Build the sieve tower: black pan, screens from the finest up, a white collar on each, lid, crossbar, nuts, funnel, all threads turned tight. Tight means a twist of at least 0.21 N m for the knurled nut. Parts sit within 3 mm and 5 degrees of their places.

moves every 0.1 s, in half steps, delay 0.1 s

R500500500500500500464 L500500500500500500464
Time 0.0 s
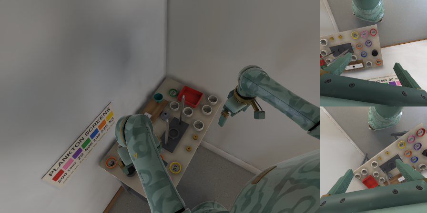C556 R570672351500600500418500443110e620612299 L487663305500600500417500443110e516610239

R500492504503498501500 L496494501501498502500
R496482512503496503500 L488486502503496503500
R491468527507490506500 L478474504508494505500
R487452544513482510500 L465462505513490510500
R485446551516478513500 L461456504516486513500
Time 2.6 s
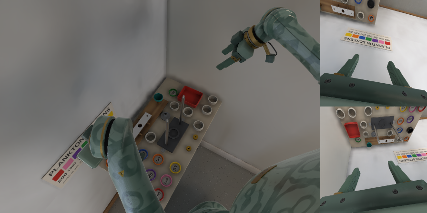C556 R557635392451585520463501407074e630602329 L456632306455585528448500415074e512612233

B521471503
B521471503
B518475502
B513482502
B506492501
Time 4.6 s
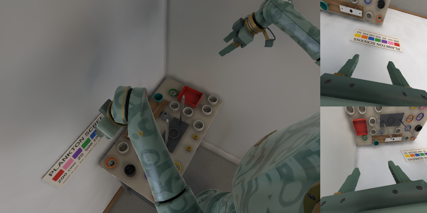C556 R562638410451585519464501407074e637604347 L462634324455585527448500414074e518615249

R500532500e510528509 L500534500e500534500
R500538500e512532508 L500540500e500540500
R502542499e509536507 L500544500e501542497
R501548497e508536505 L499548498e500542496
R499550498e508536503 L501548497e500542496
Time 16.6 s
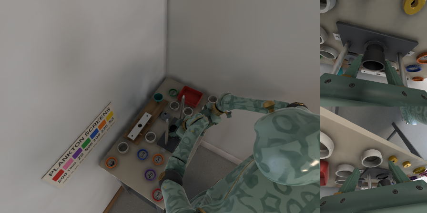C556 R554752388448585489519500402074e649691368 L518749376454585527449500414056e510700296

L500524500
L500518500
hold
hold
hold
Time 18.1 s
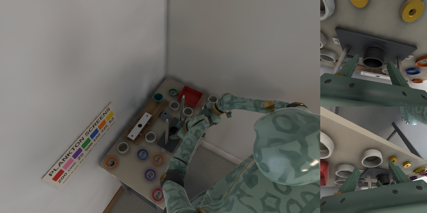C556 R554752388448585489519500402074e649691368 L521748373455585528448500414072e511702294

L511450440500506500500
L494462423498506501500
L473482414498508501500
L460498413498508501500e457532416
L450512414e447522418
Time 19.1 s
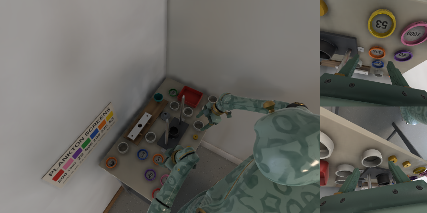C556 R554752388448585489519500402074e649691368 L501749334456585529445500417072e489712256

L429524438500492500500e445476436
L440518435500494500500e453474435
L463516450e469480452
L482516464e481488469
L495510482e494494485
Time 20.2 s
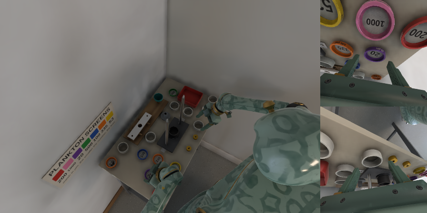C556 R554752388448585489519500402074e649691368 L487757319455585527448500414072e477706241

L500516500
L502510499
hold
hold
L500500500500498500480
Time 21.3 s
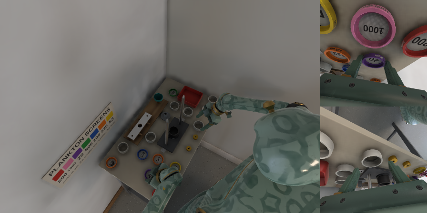C556 R554752388448585489519500402074e649691368 L487760319455585527448500414056e478706241

L531456524500496500500e526518528
L552446544501494502500e553532552
L566448558501494502500e576538569
L572458564500492500500e590534577
L573466571500492500500e592524582
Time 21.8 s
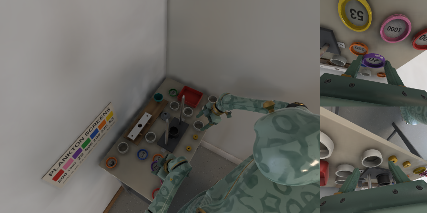C556 R554752388448585489519500402074e649691368 L500747330454585526452500412056e494714255

L572474575e582508584
L572482579e568494585
L569488583500502500500e552484585
L554494589502506499500e534472588
L534498594502508499500e514462585
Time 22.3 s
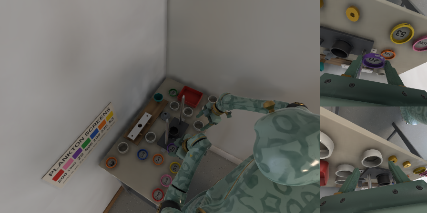C556 R554752388448585489519500402074e649691368 L519742351453585524454499411056e512712279

L506502598502506499500e492452585
L482506593501506497500e480448576
L477506573e481456555
L481506546
L487504522
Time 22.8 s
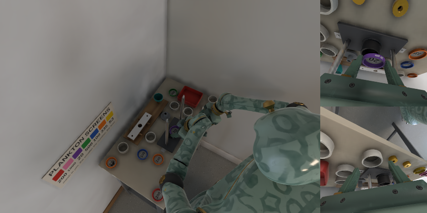C556 R554752388448585489519500402074e649691368 L519743375454585526450499414056e510700297

hold
hold
hold
hold
hold
R500518500 L501512497
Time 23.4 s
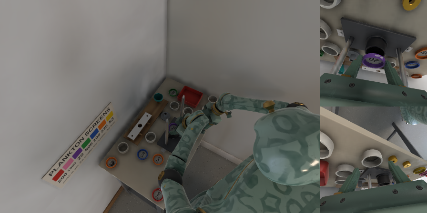C556 R554752388448585489519500402074e649691368 L518744376455585526449500414056e510699297

R499536503 L503524497
R498536501 L501526497
R500526500 L500518500
R500514500 L500510500
hold
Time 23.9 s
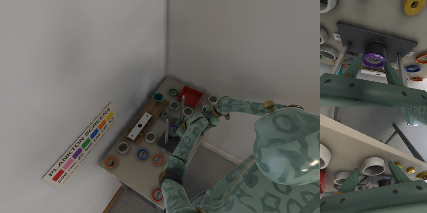C556 R554760388448585489520500402074e646694367 L518749376454585526450500414056e510700297

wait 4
R500498500
hold
hold
L500500500500500500500
hold
hold
R500498500
hold
hold
hold
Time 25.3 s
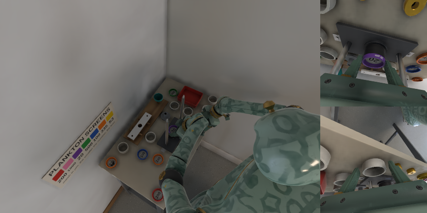C556 R554760389448585489519500402074e646694367 L518749376454585526450499414056e510700297

hold
R500500500500500500478 L500500500500500500516
hold
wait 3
L505490496502504499500
L512480491502508499500
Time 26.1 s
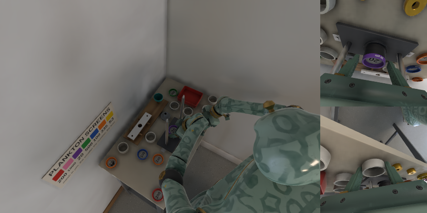C556 R554760389448585489519500402057e646694367 L518749376454585526449500414072e510700296

L519468478502516499500
L525458460500526500500
L524466446500532500500
L517486438500534500500e459526445
R499488498500502500500 L511504434499534503500e448518443
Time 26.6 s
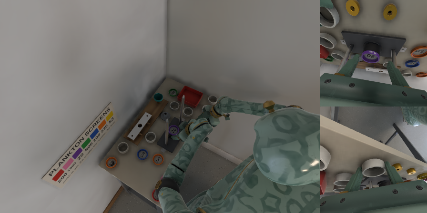C556 R554760389448585489520500402057e646694367 L524740366462585537432501427072e503707285

R499472498500506500500 L505516436499534503500
R496452489500514500500 L501526437500534500500
R492434473500524500500 L499536438500534500500
R478432461500530500500 L494534436498536501500
R462442457500534500500 L488524430498534501500
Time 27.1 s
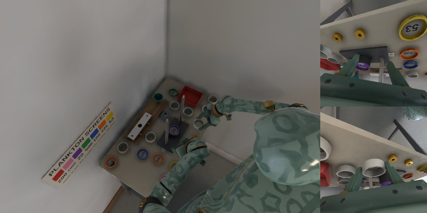C556 R552748385447585497505500400057e650692367 L524747349475584548412500453072e486707269

R447456463498536501500 L481524424499534498500e423472435
R439466470498536501500 L478528421499532498500e424464433
R433476472500536500500 L481528434500526500500e446468444
R432484473500536500500 L488526458500516500500
R426496480500536500500 L493518477
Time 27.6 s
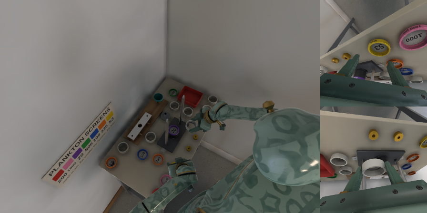C556 R536738376449585515472500404057e633702363 L519754330489584553402500479072e470700253

R420506493500536500500 L497508493498502501500
R428508502500528500500 L501502497
R448508510500518500500 L500500500500500500500
R474506510501510502500
hold
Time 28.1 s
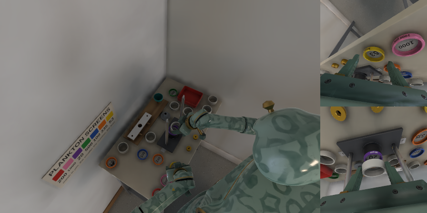C556 R518740376455585527449500414057e614707358 L519756328490585552402500481072e470700252

R500500500 L502498499
hold
R500500500
R498510501 L502506499
R496524500 L502518499
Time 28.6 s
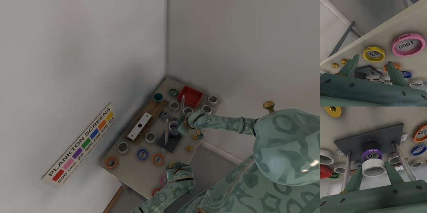C556 R518740376454585527448500414057e614707357 L519755328490585552402500481072e470700252

R497528499 L502524499
R499524498 L501520497
R500516500 L501510497
L500504500
hold
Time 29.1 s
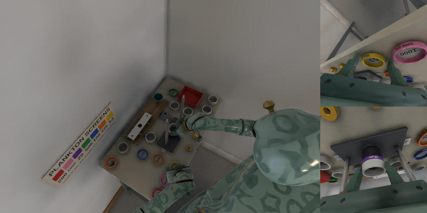C556 R517746376454585528448500414057e614708356 L519760328490585552402500481072e471701252

hold
R502500499498500501515 L500498500500500500480
hold
R500500500500500500500
hold
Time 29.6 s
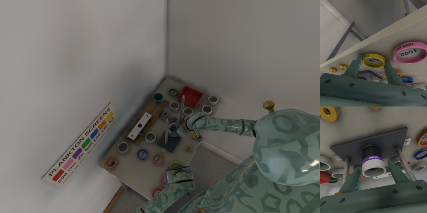C556 R517746376454585527448500414072e614708356 L519760328490585552402500481057e471701252

hold
R509500495500502500500 L500494500500500500495
R524500484500506500500 L500486500500498500500
R549500477500514500500 L499470503500494500500
R575502473500522500500 L498454507500488500500e502500510
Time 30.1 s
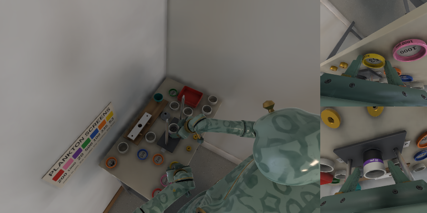C556 R523746373456585530444500417072e619709354 L519757328489585552402501479057e471701252

R593504485500528500500 L494444517500482500500e507504519
R602508508500532500503 L489438528501478502500e516510526
R600508530499534498500 L489440537501476502500
R590506544499536498500 L491446544500474500500
R578502558500538500500 L497452546500474500500
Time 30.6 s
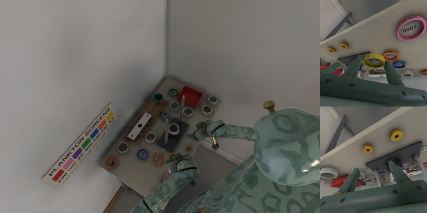C556 R548748376467585541422499437075e638710347 L517741336479585549408501460057e476704260

R568500564500538500500 L503458546500474500500
R558498566499536498500e517494504 L510464548501474502500
R551494570499536498500e505494509 L513468549501474502500
R542492574502536499500e493498509 L517476549500474500500
R537492574502538499500e485502510 L520484552500474500500
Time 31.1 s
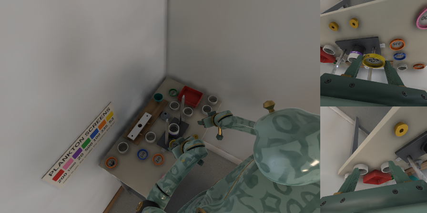C556 R564747395483585550405500468075e642709347 L519732350468585542421500438057e493709274

R534492577500538500500 L519494555501474502500e557494557
R533492579500536500500 L515504556503474501500
R535496579500536500500 L510512558502476499500
R539506579499536498500 L500518560502476499500
R543516582501534497500 L489516560502478499500
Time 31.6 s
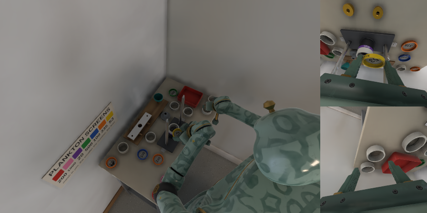C556 R574747417501586552400500503075e635708352 L523734366458585532439500421057e507705289

R539526584502532499500 L479512556502480499500
R528528571502524499500 L478506543502486499500e498470539
R513520551500516500500 L483502528502492499500
R503510529 L488500513
R499502509503502501500 L495498504
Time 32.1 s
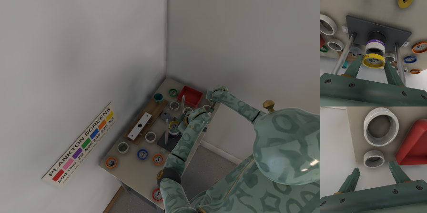C556 R580753433512586550403501522075e629706358 L518736376455585527449500414057e508698298

L498498501501500502500
hold
L499500498
R500510500 L499508498
R498528501e500496504 L499522498
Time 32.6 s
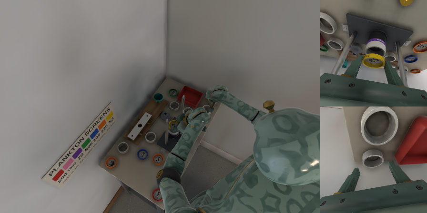C556 R580754433512585551403500523075e629706358 L518736376454584528449500414057e508698298

R498534501 L499526498
R500530500 L499522498
R499518498 L501514497
R499506498
hold
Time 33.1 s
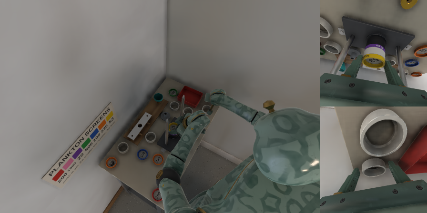C556 R580760433512585551403500523075e628706358 L518741376454584528449500414057e508699297

L500500500
R500498500500500500477 L500500500500500500515
hold
hold
hold
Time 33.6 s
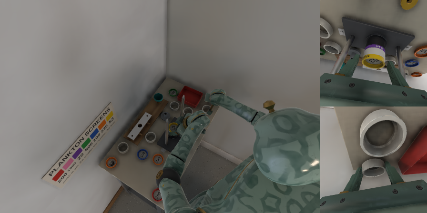C556 R580760433512585551403500523057e628706359 L518742376454584528449500414072e508699297

hold
R499488498500498500500 L504494494
R499472498500496500500 L510488487
R490452487500488500500 L520480475500502500500
R479434467499478498500 L527472459500504500500
R463432450499472498500e517502493 L521472444500506500500e506532461
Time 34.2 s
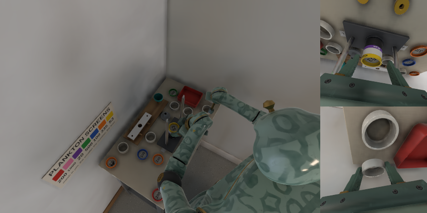C556 R577750430507585552401500513057e631706358 L522737370455585529447500415072e510702293

R452442437500468500500 L508482437498506501500e496534452
R447454430500464500500 L487496434498506501500e482534443
R447464430500464500500 L468506433500508500503e465528437
R448470432498464501500 L453516435500510500500e443520432
R448474432497464499500 L442522439498510501500e430508435
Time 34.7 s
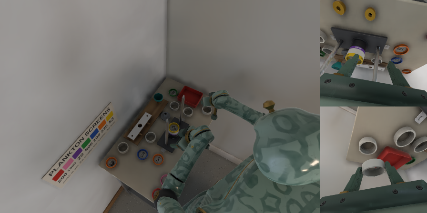C556 R564738412490585552402500480057e634707355 L517737353458585532441501420075e502710277

R449478436499464498500 L435526448498510501500e421494441
R447480437500462500500 L428526459500510500500e416484445
R447482435501462502500 L423526472500508500500e418474455
R447484437500464500500 L420526486498506501500
R447486437498464501500 L418528498497506499500
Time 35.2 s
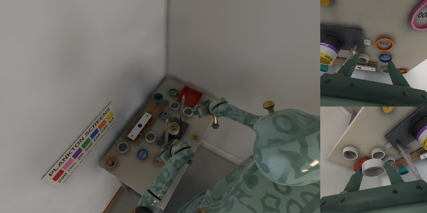C556 R549733395473585545415501448057e631708354 L497744344460585535434500425075e480705264

R445488436498464501500 L419532506499506498500
R438492434500464500500 L424532508
R429496433500464500500 L432534507
R419504446500464500500 L446530506
R411508464498468501500 L467522504e487488499
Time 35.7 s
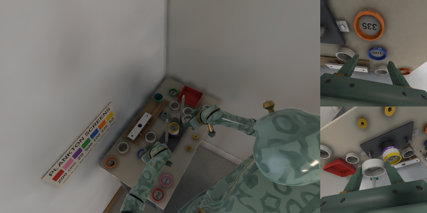C556 R530732378460586533437501422057e620709354 L478753346462585536432500427075e470699260

R423510483499476503500 L484512502
R443508496501484502500
R469504503500492500500
hold
R500500500
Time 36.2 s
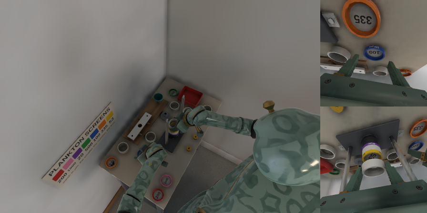C556 R517734376456586527448500414057e611707356 L476755346462585536432500427075e469698260

R502498499501500502500
hold
hold
R500508500 L502508499
R500520500 L504520499
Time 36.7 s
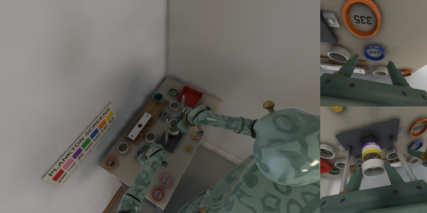C556 R517734376455585527448500414057e611707356 L476756346462585536432500427075e470698260

R502524499 L506526498
R502520499 L504522499
R502512499 L500514500
hold
R500500500
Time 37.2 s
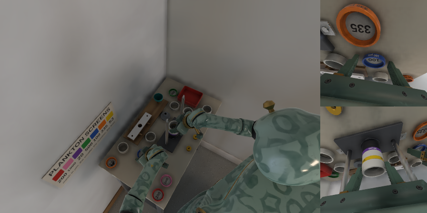C556 R517739376455585527448500414057e612708355 L477761346462585536432500427075e471700260

hold
R500500500500500500515 L499498498501500502477
hold
hold
hold
hold
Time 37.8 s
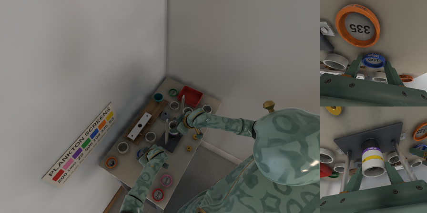C556 R517739376455585527449500414068e612708355 L477761346461585536432500427056e471700260

hold
hold
R509500495 L504490499
R522502485 L508478499500502500500
R550504479500498500500e549504498 L529464497500504500500
R577508477500496500500 L557450493500510500500
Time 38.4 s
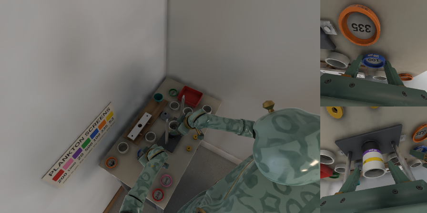C556 R521739374455585527449500414072e618709355 L478757346461585536431500427056e471700260

R591508492500494500500 L579442493500514500500e509506507
R593508518500494500503 L588442496498516501500e517510517
R583508547500494500500 L592448500498514501500e534520526
R573508572499494498500 L597450507500508500500e552528535
R564508582 L596452521500498500500e576534552
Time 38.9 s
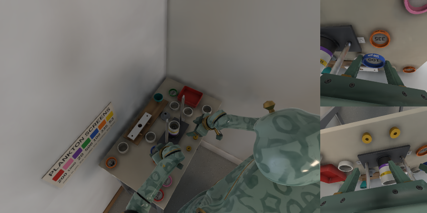C556 R544741379453585525453500412075e643702359 L500742344466585541423500436056e478704264

R560512588500500500500 L593456535500486500500e603536567
R556518590501504502500 L577460556500476500500e617524579
R553520591501508502500 L556462577500468500500e612500589
R550522586500508500500 L526468589500468500500e584474594
R555526580502506499500 L501472596502470499500e553454593
